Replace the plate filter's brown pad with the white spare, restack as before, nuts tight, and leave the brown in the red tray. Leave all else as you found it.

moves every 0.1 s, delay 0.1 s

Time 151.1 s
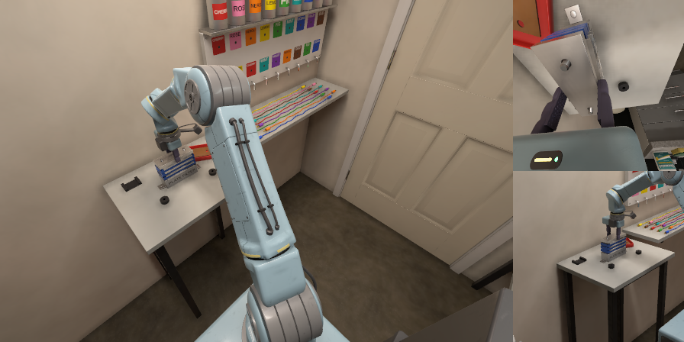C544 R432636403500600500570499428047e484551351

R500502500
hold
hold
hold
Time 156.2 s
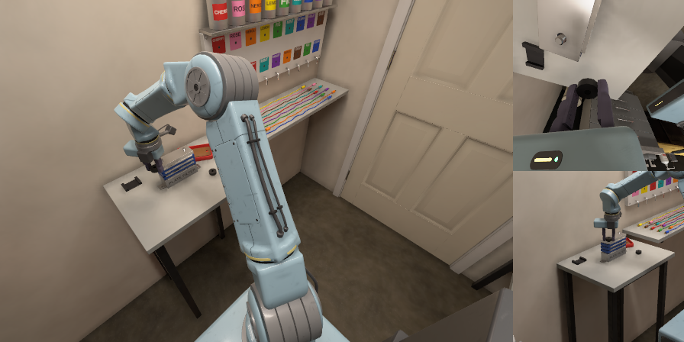C544 R424628388500600500600500497028e490547349

R497492537501456500500e518538543
R498495530500465500500e508530530
R498497522500474500500e502520517
R498498511500485500500e500510508
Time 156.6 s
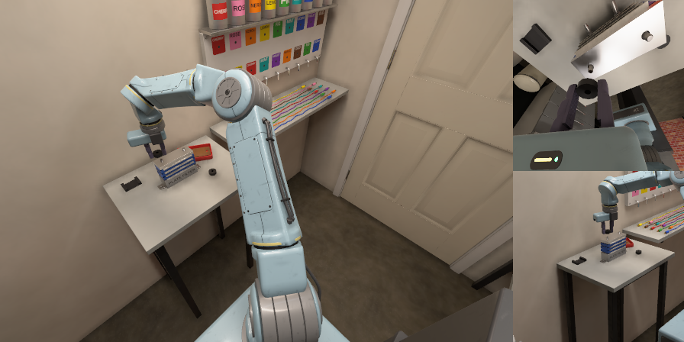C544 R423626401500600500587500549028e495560363

R500500504500495500500
hold
hold
R500507499
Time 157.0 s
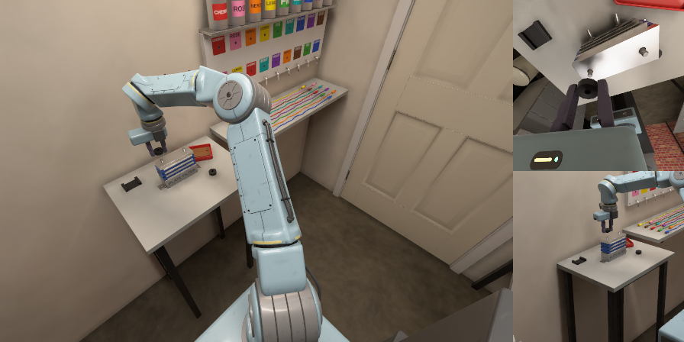C544 R423626402500600500585500553028e495561364

R500513499
R500513500
R500511500
R500510499
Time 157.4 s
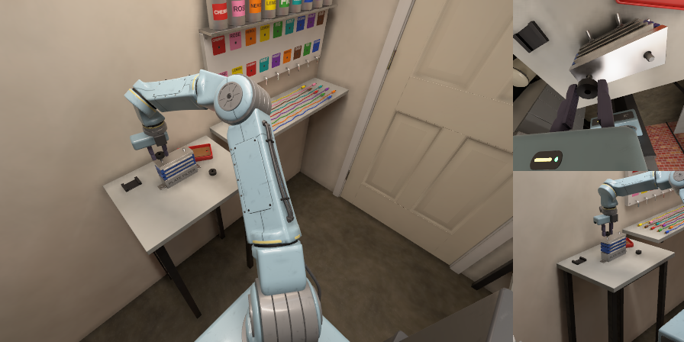C544 R424631402500600500585500553028e495563365

R500509499500503500500
R501505498500520500500e497495495
R502502495500538500500e491484485
R502502494500547500500e490483483
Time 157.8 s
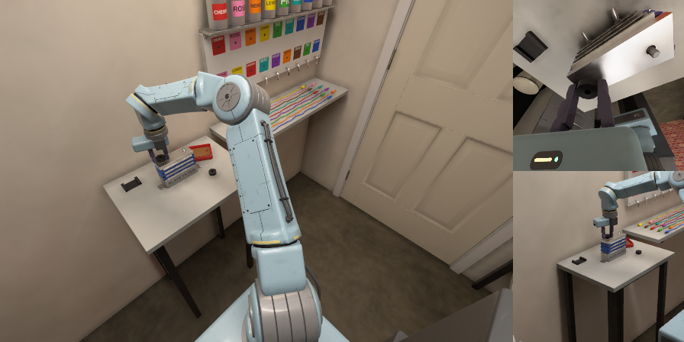C544 R424633401500600500597500525028e493560362

R501502494500549500500
R500502494500549500500
R499502494500550500500
R498502494500551500500
